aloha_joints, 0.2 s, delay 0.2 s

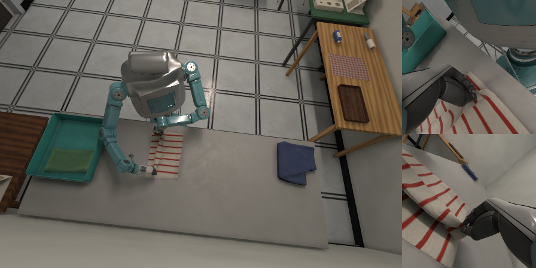R joints 36 38 -20 88 78 -67 -50, 545 -240 862, 14 17 -98, 48 85 22, 0, tips 17 42 123, 22 55 125, 5 53 124. L joints 71 2 -87 104 70 -80 -20, 289 -84 862, 15 27 -95, 47 83 31, 0, tips 16 -41 124, 22 -54 125, 5 -53 124. Torso joints 291. Base. Camera 885 -111 2195, -33 21 -92, 41 91 6
[1.239, 0.027, -1.518, 1.806, 1.230, -1.402, -0.354, 0.00, 0.016, -0.041, 0.124, 0.022, -0.054, 0.125, 0.005, -0.053, 0.124, 0.628, 0.661, -0.344, 1.529, 1.367, -1.176, -0.869, 0.00, 0.017, 0.042, 0.123, 0.022, 0.055, 0.125, 0.005, 0.053, 0.124, 0.291, 0.000, 0.000, 0.000]

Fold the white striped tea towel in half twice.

[1.243, -0.049, -1.563, 1.751, 1.191, -1.432, -0.315, 0.00, 0.017, -0.056, 0.117, 0.021, -0.043, 0.120, 0.004, -0.050, 0.123, 0.557, 0.670, -0.282, 1.501, 1.457, -1.140, -0.996, 0.00, 0.017, 0.056, 0.118, 0.021, 0.045, 0.121, 0.005, 0.049, 0.122, 0.291, 0.000, 0.000, 0.000]
